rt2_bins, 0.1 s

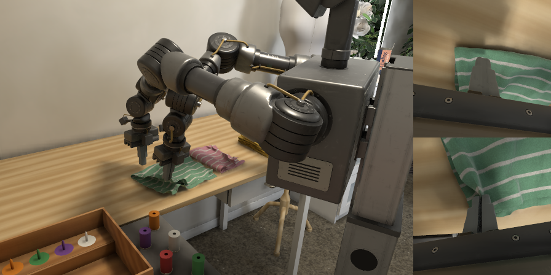R 490 81 838, 23 -6 -97, -29 -96 -1, 2. L 625 40 836, 0 0 -100, -30 -95 0, 0. Base. Camera -92 891 1392, 44 -81 -39, -87 -49 4

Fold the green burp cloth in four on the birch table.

0 128 128 128 128 128 128 255 128 129 128 128 129 128 239 128 128 128
